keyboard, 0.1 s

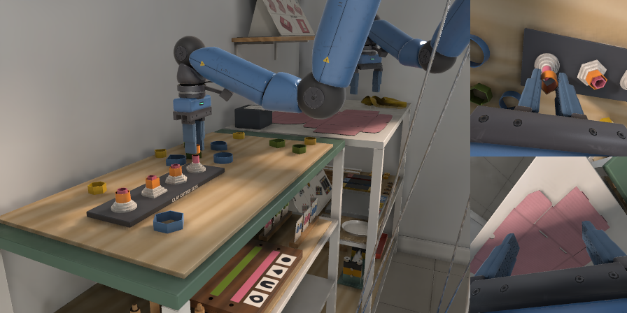R 459 183 1448, 0 100 0, -89 0 -45, 94. L -104 251 957, 0 100 0, -47 0 -88, 24. Base. Camera 335, -1 28 96, 100 2 0

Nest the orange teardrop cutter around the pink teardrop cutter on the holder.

L> x5
